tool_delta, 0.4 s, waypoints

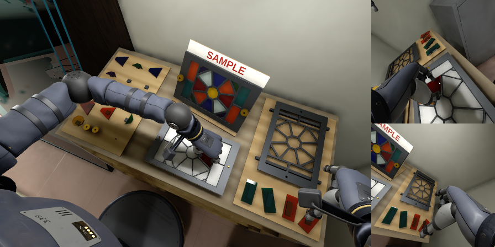R 278 459 47, 0 100 0, 54 0 84, 72, tips 15 -12 123, 15 106 124, 6 44 74, -10 40 66, -21 39 60. L 54 671 181, -2 100 -3, -91 0 41, 20, tips 15 -23 124, 16 -71 125, 6 -45 63, -10 -42 56, -22 -42 51. Base. Camera 708, -2 91 42, 100 3 0

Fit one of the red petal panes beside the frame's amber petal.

R500500500500500500499t500500500i500500500m500500500r500500500l500500500 L500500500500500500506t500505500i500496500m500501509r500501506l501503509 B500500500
